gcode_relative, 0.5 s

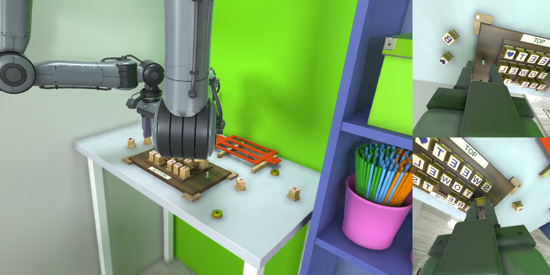R 302 -55 86, 0 0 -100, 70 -72 0, 19. L 307 152 70, -1 0 -100, -5 -100 0, 40. Base. Camera -340 -587 495, 72 57 -40, 63 -77 4

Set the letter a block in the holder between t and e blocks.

T1 G91 G1 X-38.5 Y81.4 Z-2.5 A0.0 B-0.1 C37.1 S0.0
T2 G91 G1 X-10.9 Y81.1 Z-0.9 A-0.2 B-0.4 C36.8 S39.9
